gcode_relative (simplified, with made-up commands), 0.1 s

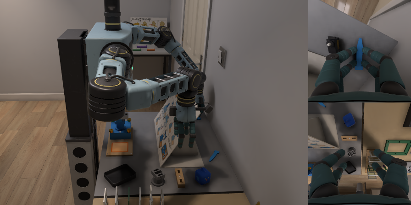R 302 -319 1041, 0 0 -100, 1 -100 0, 63, tips 19 -40 130, 19 39 131, -19 39 130, -19 -40 131. L 484 278 815, 0 0 -100, 91 41 0, 9, tips 18 13 131, 19 -13 131, -19 -14 131, -19 12 131. Base. Camera 133 -1142 1572, 7 90 -43, 100 -7 2

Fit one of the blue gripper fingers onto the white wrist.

T1 G91 G1 X0.0 Y0.0 Z0.0 A0.0 B0.0 C0.0 S63.5
T2 G91 G1 X-0.4 Y-1.3 Z0.5 A-0.2 B0.0 C3.9 S0.0
